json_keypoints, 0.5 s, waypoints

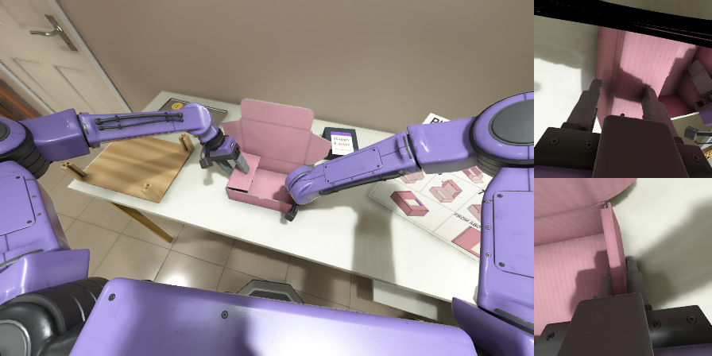R 481 -63 23, 48 -7 -87, -14 -99 0, 13. L 495 156 81, -6 -41 -91, -12 -90 42, 57. Base. Head 7 56. Camera 119 9 617, 55 7 -83, 12 -99 0
{"right": {"points": [423.2, -55.0, 128.4, 483.0, -47.0, 23.4, 478.5, -79.6, 23.5]}, "left": {"points": [501.8, 205.4, 189.7, 490.3, 121.0, 96.8, 499.8, 190.2, 64.6]}, "base": [0.0, 0.0, 0.000], "head": [0.125, 0.984]}

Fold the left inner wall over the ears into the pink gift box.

{"right": {"points": [423.0, -54.3, 123.5, 484.0, -49.9, 19.4, 480.4, -76.2, 19.5]}, "left": {"points": [482.0, 175.3, 174.5, 498.0, 121.9, 63.8, 506.3, 183.0, 53.2]}}
